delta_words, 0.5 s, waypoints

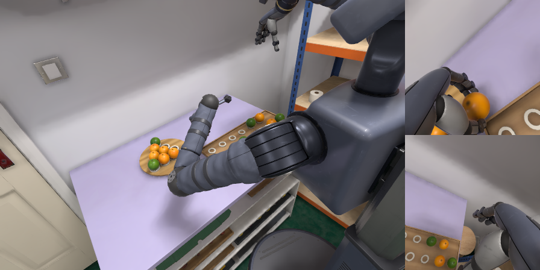R 219 253 845, 0 100 0, -38 0 92, 96, tips 15 -12 123, 21 106 124, 4 106 125, -13 107 122, -28 104 102. L -62 598 797, 0 100 0, 53 -1 -85, 42, tips 15 -17 124, 24 -74 125, 6 -74 125, -10 -41 56, -22 -41 51. Base. Camera 706, -7 62 78, 99 11 0

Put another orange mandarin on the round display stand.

R right 0 L left 119 down 14 near 8 ccw 17 close 15t502482497i499508498m500509497r500498499l501501501 B500500500
